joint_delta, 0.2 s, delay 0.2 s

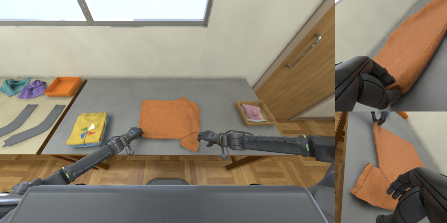R joints 66 68 -120 116 14 -15 48, 356 -212 849, 2 4 -100, 63 77 4, 38, tips 13 14 105, 18 64 105, 3 64 105, -11 65 102, -23 66 92. L joints 2 48 -46 100 -1 -16 42, 427 178 799, 27 -16 -95, -82 48 -31, 0, tips 14 -37 102, 18 -48 106, 3 -47 105, -11 -41 102, -23 -43 92. Torso joints 830. Base. Head 0 54. Camera 125 -1 1490, 58 0 -81, 0 -100 0

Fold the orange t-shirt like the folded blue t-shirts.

R744348244327644720449501t500500500i500501500m500501500r500501500l500501500 L499500500500500500500500t500488495i499511496m500504498r500500500l500500500
